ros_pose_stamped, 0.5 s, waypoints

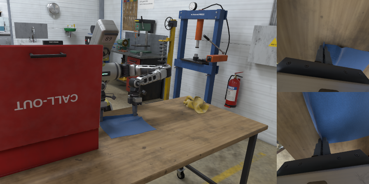R 315 -108 13, 9 0 -100, 99 -8 9, 4. L 337 126 13, 9 -1 -100, 99 -8 9, 3. Base. Camera 1470 -650 573, -78 55 -28, 56 83 5
right_pose: {position: {x: 0.3152, y: -0.1079, z: 0.0135}, orientation: {x: 0.734, y: 0.678, z: 0.031, w: 0.030}}
right_gripper: {position: 0.0035}
left_pose: {position: {x: 0.3368, y: 0.1257, z: 0.0133}, orientation: {x: 0.735, y: 0.676, z: 0.030, w: 0.032}}
left_gripper: {position: 0.0030}
base: {forward: 0.0000, left: 0.0000, turn_left: 0.000}

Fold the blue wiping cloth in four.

right_pose: {position: {x: 0.3180, y: -0.1074, z: 0.0155}, orientation: {x: 0.734, y: 0.678, z: 0.031, w: 0.031}}
right_gripper: {position: 0.0000}
left_pose: {position: {x: 0.3396, y: 0.1262, z: 0.0153}, orientation: {x: 0.735, y: 0.677, z: 0.031, w: 0.032}}
left_gripper: {position: 0.0055}
base: {forward: -0.0001, left: 0.0000, turn_left: 0.000}
